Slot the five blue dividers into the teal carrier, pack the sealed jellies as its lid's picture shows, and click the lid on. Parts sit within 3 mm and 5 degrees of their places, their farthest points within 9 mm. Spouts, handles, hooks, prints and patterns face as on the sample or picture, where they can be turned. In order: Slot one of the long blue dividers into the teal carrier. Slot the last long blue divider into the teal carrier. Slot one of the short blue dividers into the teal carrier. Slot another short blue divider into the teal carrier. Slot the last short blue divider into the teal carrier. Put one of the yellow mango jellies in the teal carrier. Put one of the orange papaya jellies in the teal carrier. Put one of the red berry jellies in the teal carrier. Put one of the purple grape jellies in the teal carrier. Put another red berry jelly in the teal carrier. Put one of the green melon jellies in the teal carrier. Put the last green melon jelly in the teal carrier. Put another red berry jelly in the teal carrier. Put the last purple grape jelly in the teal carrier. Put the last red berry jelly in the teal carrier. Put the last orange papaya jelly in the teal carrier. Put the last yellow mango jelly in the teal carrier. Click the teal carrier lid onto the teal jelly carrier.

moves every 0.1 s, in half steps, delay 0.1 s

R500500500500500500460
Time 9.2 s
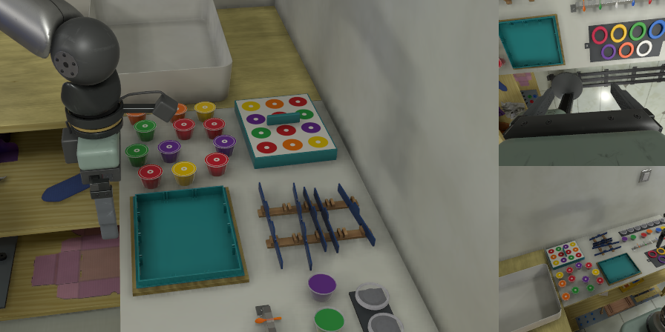C537 R450643416500600500517500401110e372556451

R507504506500504500460
R516510517500512500460
R528518533500522500460
R541526546500532500462
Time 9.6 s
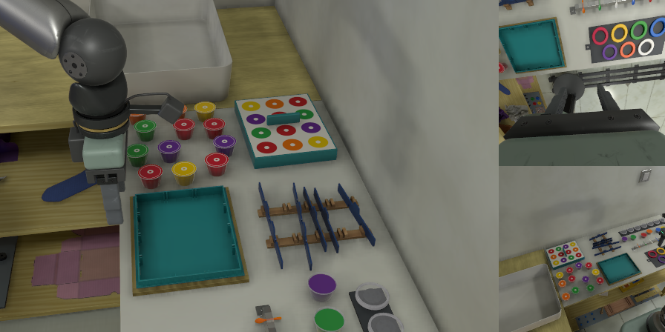C537 R453644419500600500510500401043e373556451

R547532554500538500500
R549534555500540500500
R549532555500538500500
R549532555500538500500
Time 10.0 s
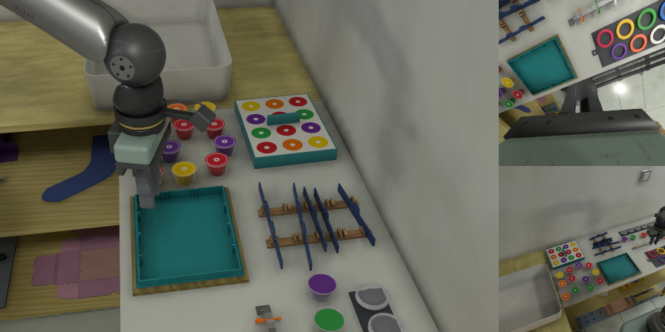C537 R464652432500600500479500402020e383559452

R549532555501540498500
R549532555501540498500
R547532556500538500500
R549532555500538500500
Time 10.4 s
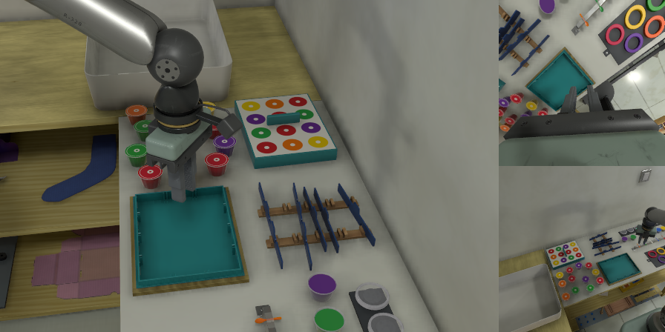C537 R475659444500600500451500413020e394563455

R549532555501538498500
R549532555501538498500
R547532554500540500500
R547532554500540500500
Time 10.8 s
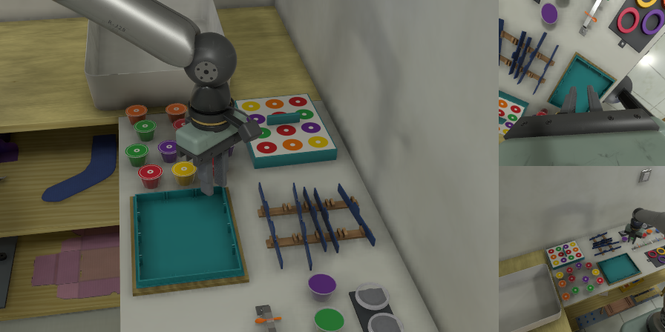C537 R485665454500600500430500428020e402567459

R549532555501538498500
R549532555501538498500
R549534555500538500500
R549534555500538500500
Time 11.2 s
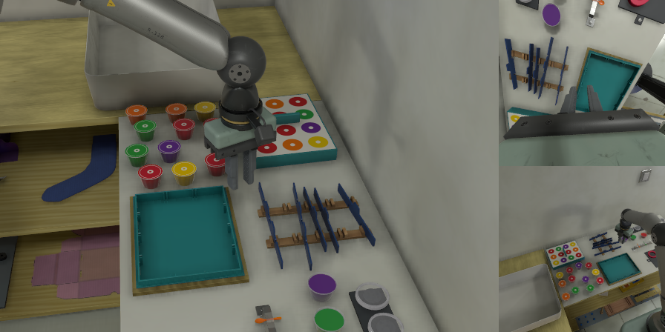C537 R497674468500600500411500455020e415577468

R548536552501538498500
R544538551501538498500
R535536541500528500500
R521528522500516500500
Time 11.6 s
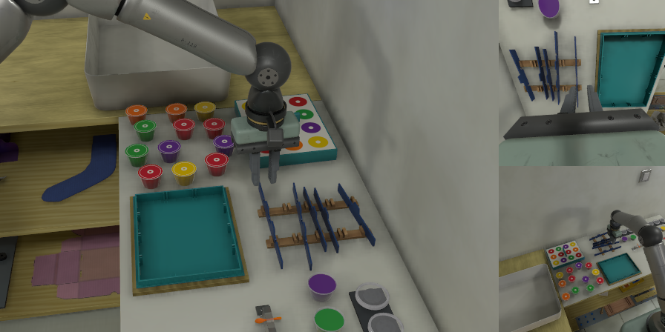C537 R506681478500600500402500479020e422585473

R508518508
R503508503
hold
hold
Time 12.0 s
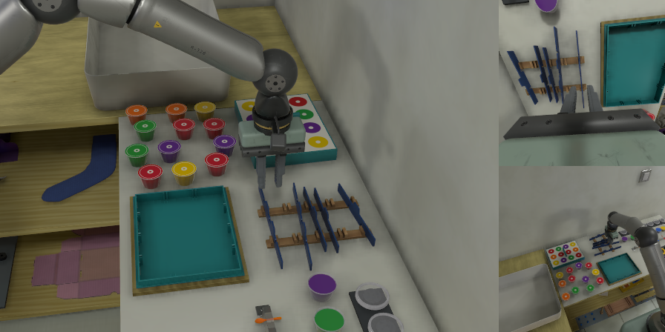C537 R508684480500600500401500483020e425589476

R498500499
hold
R500500500
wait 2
R500508500
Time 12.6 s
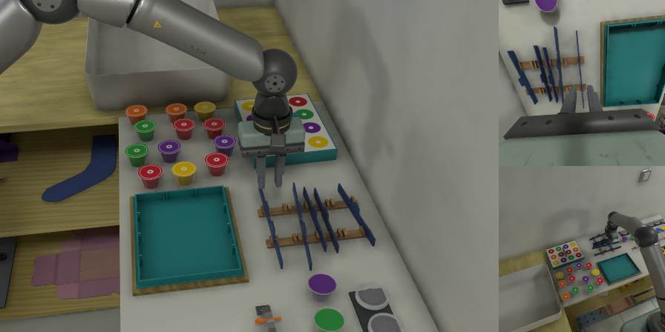C537 R507684480500600500401500483020e425589476

R500520500
R502530501
R502538501
R501540502
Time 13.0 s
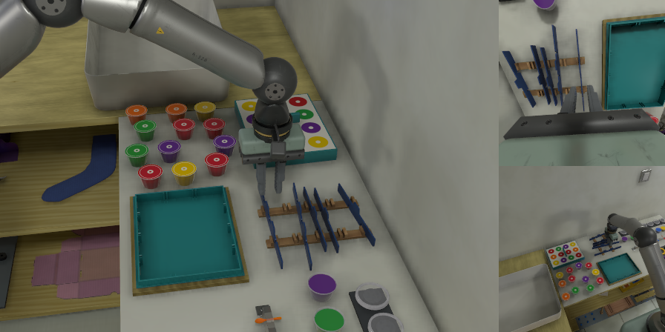C537 R508690480500600500401500483020e427592476

R501540502500502500500
R502540501
R502540501
R502542501
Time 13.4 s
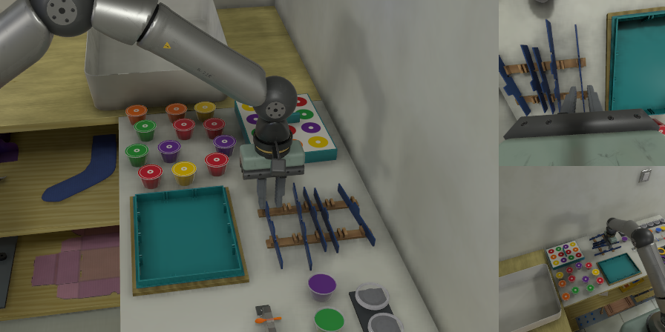C537 R508698480500600500401500484020e429595477

R499546502
R500540500
R500530500
R500516500
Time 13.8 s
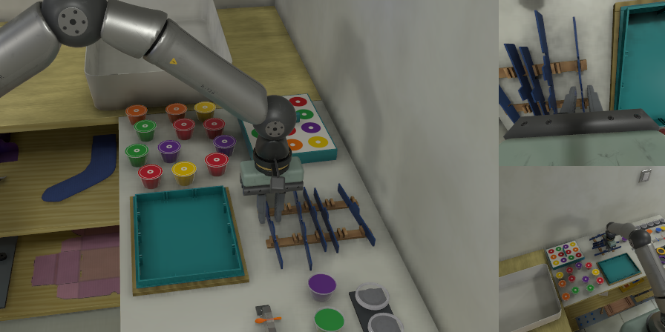C537 R508707480500600500401500484020e432600477

hold
R500500500
hold
R500500500500500500480
hold
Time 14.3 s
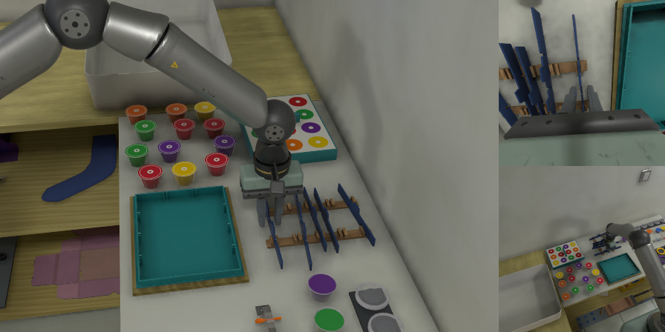C537 R508708480500600500401500484020e432600477

hold
hold
R500500500
R500490500
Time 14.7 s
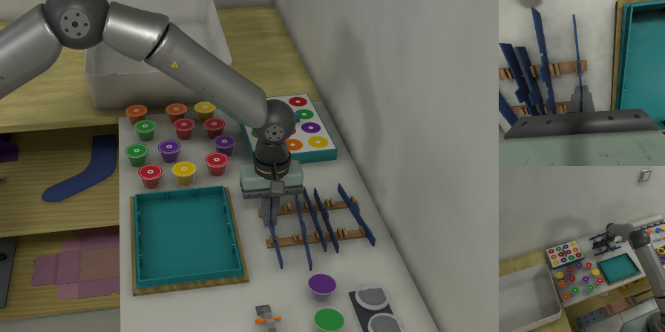C537 R508708480500600500401500484002e432600477

R500474500
R490452497
R474432495
R446440492
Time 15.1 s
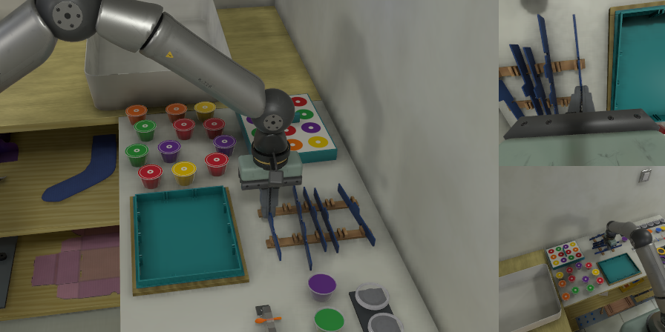C537 R507701480500600500401500484002e430597477

R417470486
R399494483
R393502483500498500500
R393506483
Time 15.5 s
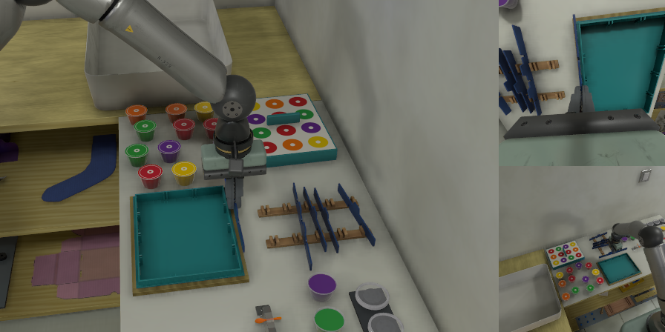C537 R488695477500600500401500484002e418582476

R393506481
R401512481
R413522485
R441526490
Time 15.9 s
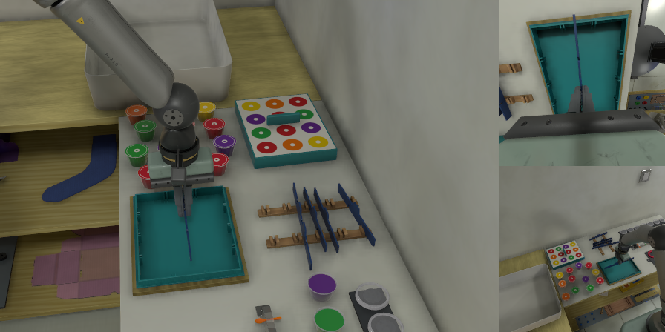C537 R463698473501600500401501483002e404570473

R474526497
R494520498
R500512500
hold
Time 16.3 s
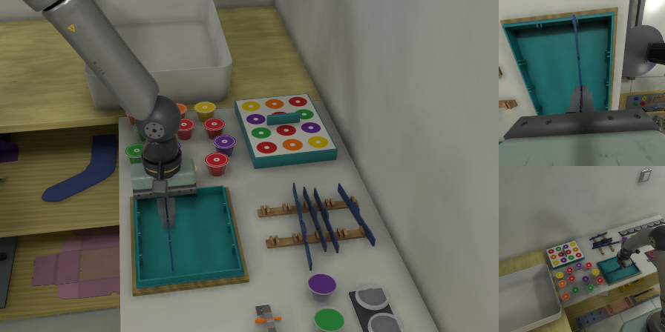C537 R460702472500600500401500483002e405571473

hold
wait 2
R500504500
R502510499499500502500
R502518501
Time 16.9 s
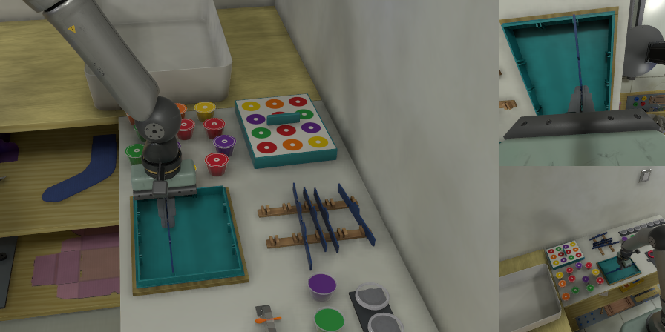C537 R460703472500600500401500483002e406571473

R500522500
R500522500
R500520500
R500516500
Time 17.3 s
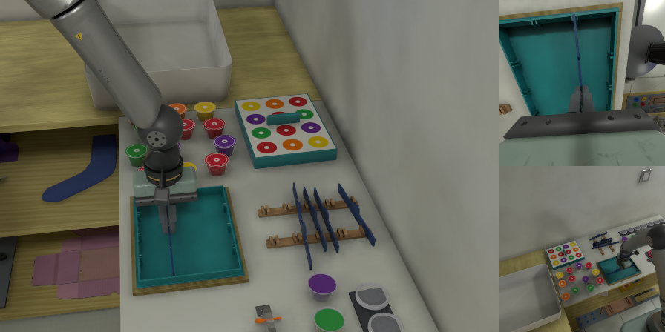C537 R460707472499600500401499483002e409574473

R500514500
R500518500
R500522500
R500516500
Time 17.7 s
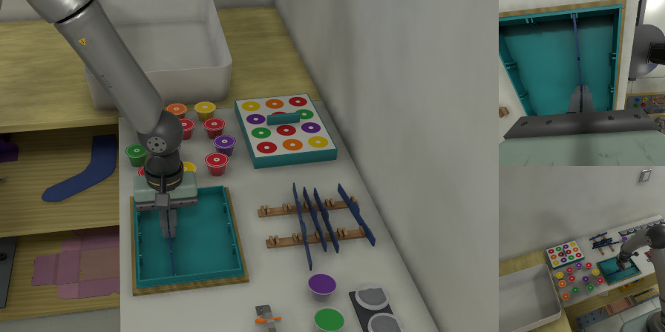C537 R460709472500600500401500483002e410575474

R500506500
hold
R500504500
hold
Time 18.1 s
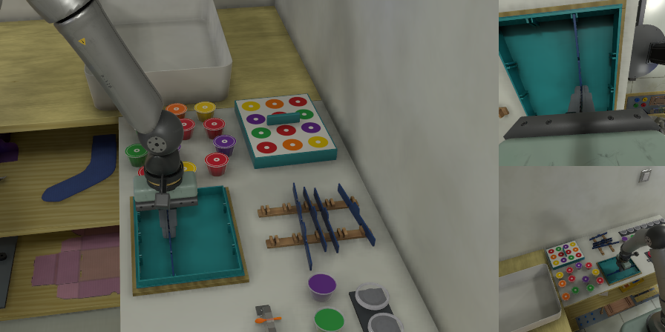C537 R460709472499600500401499483002e410575474

hold
R500504500500500500518
hold
hold
R500500500
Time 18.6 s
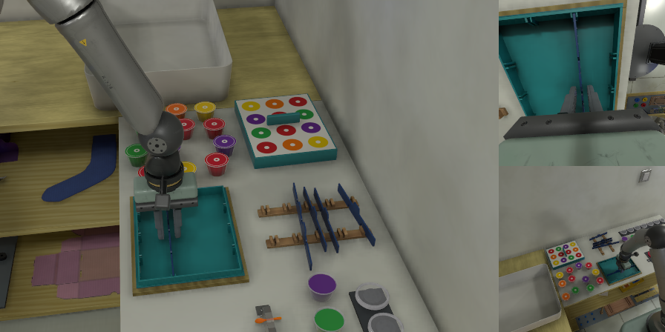C537 R460709472499600500401499483020e410575474

R500490500
R500474500
R514454502
R540436505
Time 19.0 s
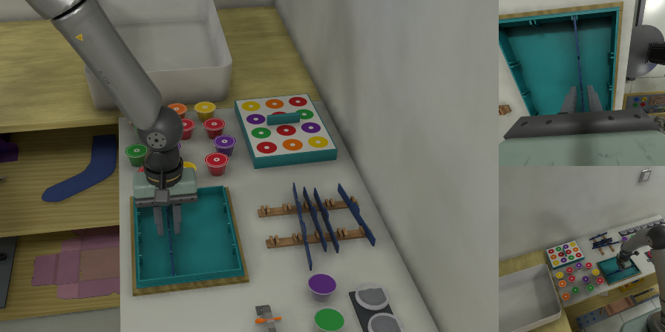C537 R460705472499600500401499483020e409574474

R566442508500502500500e499500496
R592466511500504500500e531522500
R608488513500504500500
R612496514500504500500
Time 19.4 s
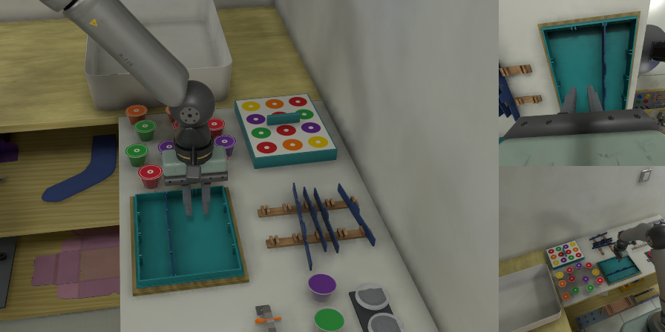C537 R477695474499600500401499485020e409574473

R610498513500506500500
R612500514
R612498514501504498500
R612498514501506498500
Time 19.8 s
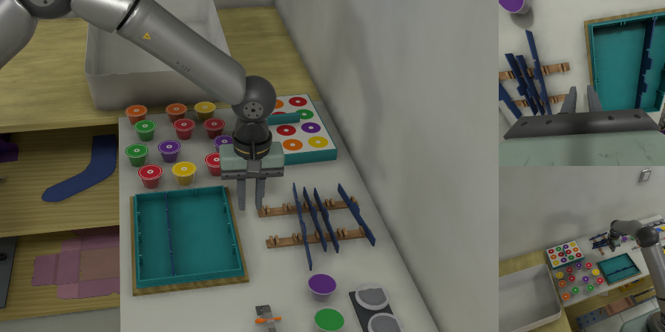C537 R502695477499600500401499488020e423587476

R603502511
R584510511501502498500
R556514507501502496500
R528516504
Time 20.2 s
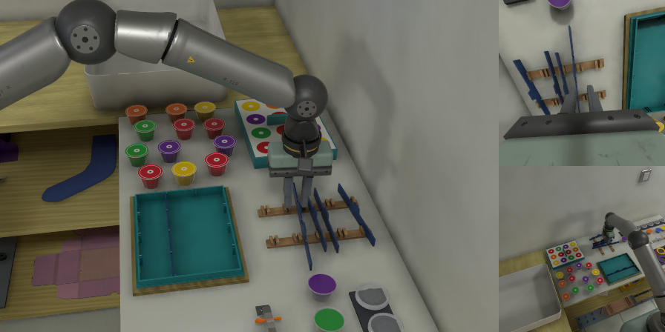C537 R523697480499600500400499491020e437609476

R508510500
R502504501
hold
hold
hold
